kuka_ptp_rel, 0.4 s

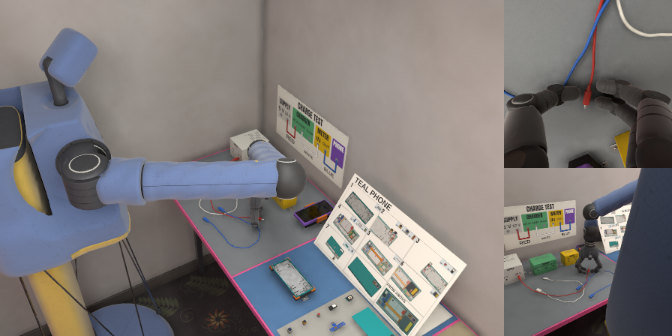R joints 91 24 -116 105 -63 -6 108, 682 -44 3, 1 4 -100, 47 88 4, 23, tips 0 -24 158, 15 22 160, -15 22 160. Torso joints 730. Camera 68 -1416 1447, 31 72 -62, 92 -40 0

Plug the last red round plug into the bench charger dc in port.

PTP_REL {A1 0.00, A2 0.06, A3 0.00, A4 -0.03, A5 0.00, A6 0.01, A7 -0.08}
GRIP(9.4)
SET_thumb({thumb_x 0.0, thumb_y 4.8, thumb_z -0.3})
SET_index({index_x 0.0, index_y -6.5, index_z 0.1})
SET_middle({middle_x 0.0, middle_y -6.5, middle_z 0.0})
